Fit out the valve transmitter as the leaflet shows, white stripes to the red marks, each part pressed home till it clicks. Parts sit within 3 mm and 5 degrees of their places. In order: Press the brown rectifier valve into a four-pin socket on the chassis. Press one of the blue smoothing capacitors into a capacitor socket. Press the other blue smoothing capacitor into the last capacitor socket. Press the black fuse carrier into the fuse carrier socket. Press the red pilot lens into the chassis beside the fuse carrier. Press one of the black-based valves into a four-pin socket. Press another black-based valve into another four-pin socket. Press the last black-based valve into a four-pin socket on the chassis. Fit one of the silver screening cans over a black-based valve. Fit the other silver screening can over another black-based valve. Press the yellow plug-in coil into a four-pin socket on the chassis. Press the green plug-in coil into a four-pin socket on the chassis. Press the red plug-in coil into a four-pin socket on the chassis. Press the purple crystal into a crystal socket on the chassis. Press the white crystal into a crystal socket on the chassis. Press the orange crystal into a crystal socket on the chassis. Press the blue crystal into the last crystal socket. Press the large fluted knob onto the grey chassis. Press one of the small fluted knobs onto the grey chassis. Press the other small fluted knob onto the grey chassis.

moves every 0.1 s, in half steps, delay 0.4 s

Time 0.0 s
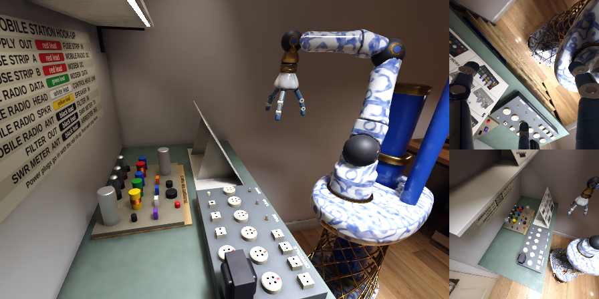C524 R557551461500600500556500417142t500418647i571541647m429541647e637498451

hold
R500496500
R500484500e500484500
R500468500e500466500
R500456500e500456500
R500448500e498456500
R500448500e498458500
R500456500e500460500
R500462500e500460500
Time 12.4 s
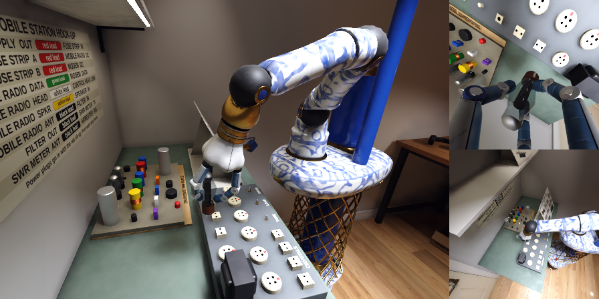C524 R494573349471595509522516404031t500476645i520512646m479512646e578496386

R504522498
hold
R500500502
hold
hold
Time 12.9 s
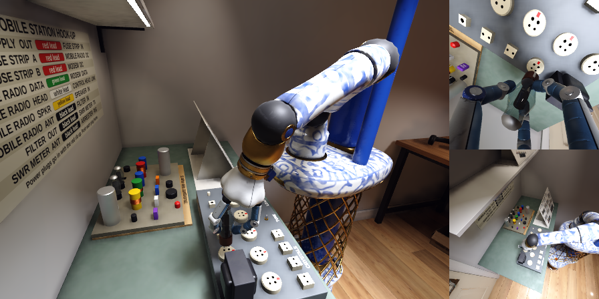C524 R503586340472596509522516404031t500476645i520512646m479512646e582503381

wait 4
R506508501505502505500
R512518499509504509500
R510520497
R504516500502502502500
hold
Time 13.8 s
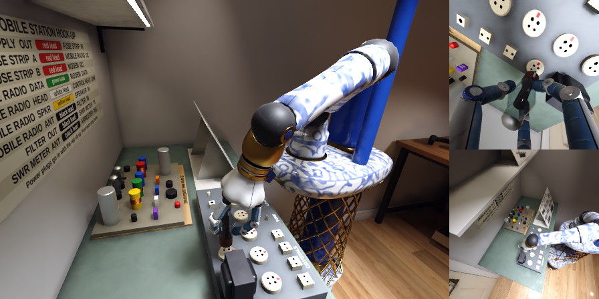C524 R503587341471595510521517404031t500476645i520512646m479512646e583504380

hold
hold
R498504500
R498508500
R498506502
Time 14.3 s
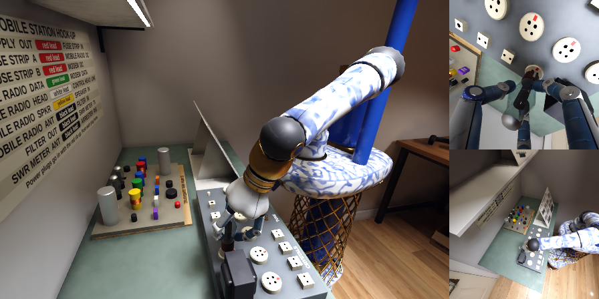C524 R504591341468594513519520404031t500476645i520512646m479512646e585506379

hold
R500502500
R500506498
R500514500
R500522502
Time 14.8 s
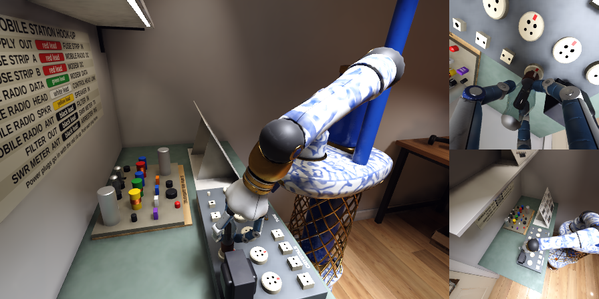C524 R504592341468594513519520404031t500476645i520512646m479512646e585507379

R500530502
R500532500
R498526500t500519491i478490489m526487486
Ri480489490m527488485
hold
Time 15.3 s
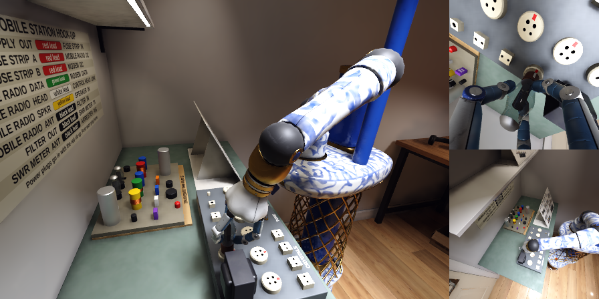C524 R504594341468594513519520404029t500476645i518510644m479510645e584508378

hold
R496506503t500510496i489494496m514493494
R496502503t500501500i499500500m501500500
R496502502t500499500i500501500m499500500
Rt500498500i501500500m499500500
Rt500498500i501500500m499500500
